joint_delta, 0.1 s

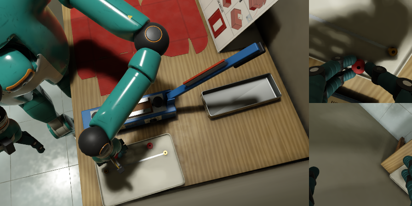R joints 121 41 -83 110 101 -107 -18, 391 -91 285, 20 -43 -88, -27 84 -48, 126, tips 0 -75 146, 12 74 147, -12 74 147. L joints 77 42 -70 97 -105 85 -19, 455 95 35, 1 0 -100, 2 -100 0, 11, tips 0 14 145, 12 -14 146, -12 -14 146. Torso joints 474. Base. Camera 643 172 829, -30 17 -94, 58 81 -5

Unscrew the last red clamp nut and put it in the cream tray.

L495497491492493487448489t500491496i500508497m500506498 B500500500
